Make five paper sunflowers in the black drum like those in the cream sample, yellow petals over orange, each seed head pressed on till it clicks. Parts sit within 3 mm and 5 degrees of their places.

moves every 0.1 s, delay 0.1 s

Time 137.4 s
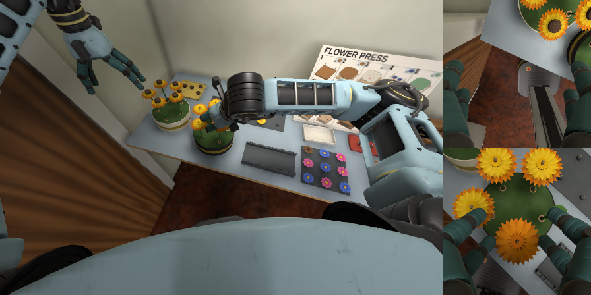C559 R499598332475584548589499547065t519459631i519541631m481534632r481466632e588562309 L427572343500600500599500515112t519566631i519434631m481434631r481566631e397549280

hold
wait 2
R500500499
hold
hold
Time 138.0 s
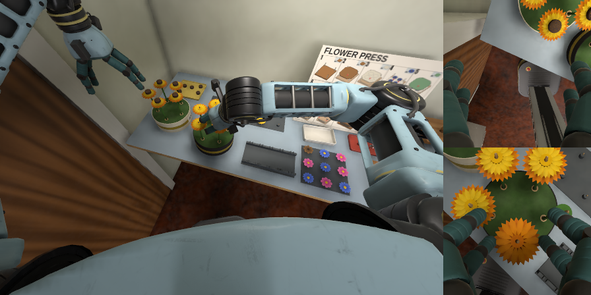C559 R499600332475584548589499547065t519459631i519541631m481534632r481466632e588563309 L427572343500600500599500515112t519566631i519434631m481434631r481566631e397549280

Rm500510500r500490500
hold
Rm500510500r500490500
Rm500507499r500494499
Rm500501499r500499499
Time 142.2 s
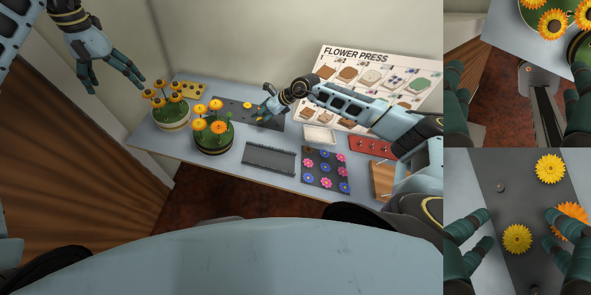C559 R546630369459587528557500582057t519463631i519537631m481537631r481463631e611569290 L427572343500600500599500515112t519566631i519434631m481434631r481566631e397549280

R500511499
R500507499
R499504499
hold
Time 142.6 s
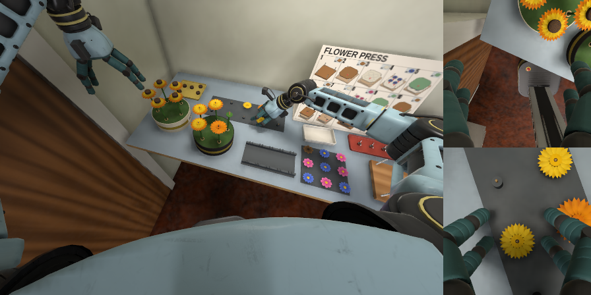C559 R546634369459587528557500582057t519463631i519537631m481537631r481463631e610571291 L427572343500600500599500515112t519566631i519434631m481434631r481566631e397549280

hold
hold
hold
Rm500492500r500507500
hold
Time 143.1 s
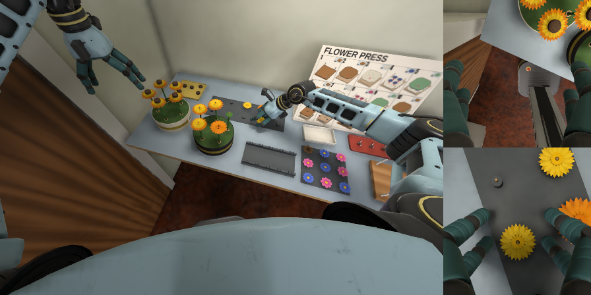C559 R545635369459587529557500582057t519463631i519537631m481537631r481464631e610571291 L427572343500600500599500515112t519566631i519434631m481434631r481566631e397549280

Rr500507500
Rm500493500r500507500
Rm500493500r500506500
Rr500506500
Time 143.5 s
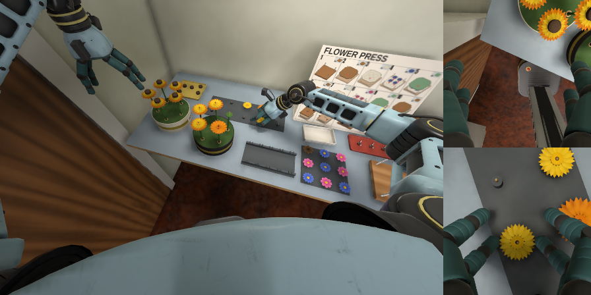C559 R545635369459587529557500582057t519463631i519537631m481529631r481471631e610571291 L427572343500600500599500515112t519566631i519434631m481434631r481566631e397549280

Rm500493500r500506500
Rm500493500
Rr500507500
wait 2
R500496499
R500491499
R498482499
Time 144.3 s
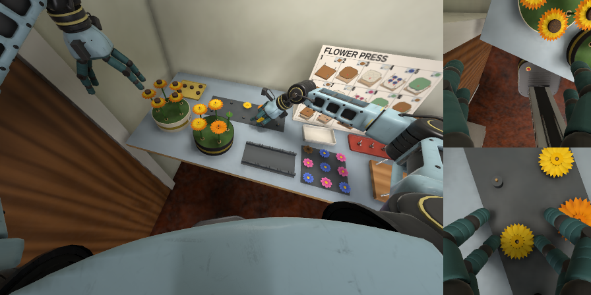C559 R545634369459587528557500582057t519463631i519537631m481528632r481472632e610571291 L427572343500600500599500515112t519566631i519434631m481434631r481566631e397549280

R494473497501501500500e502489502
R483464494501502500500
R470457491500504500500
R459451488500505500500
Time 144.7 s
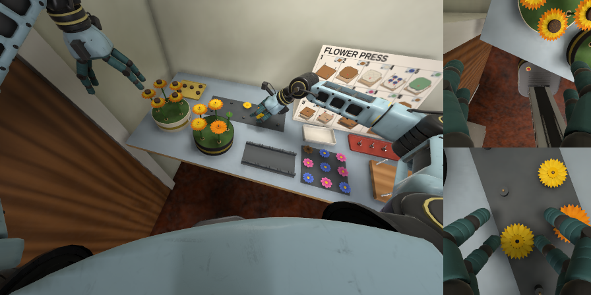C559 R543626368459586530558500581057t519463631i519537631m481528632r481472632e611568290 L427572343500600500599500515112t519566631i519434631m481434631r481566631e397549280

R452447486500506500500
R449445485500506500500
R448445484500507500500
R448447483500507500500
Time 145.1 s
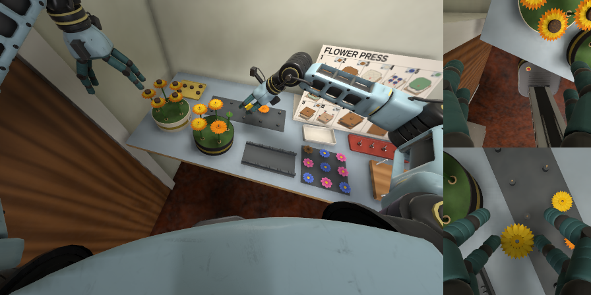C559 R528610364462586532564500577057t519463631i519537631m481528632r481472632e608564295 L427572343500600500599500515112t519566631i519434631m481434631r481566631e397549280

R447450481500508500500
R447461473500509500500
R447473463500510500500
R447486453500511500500
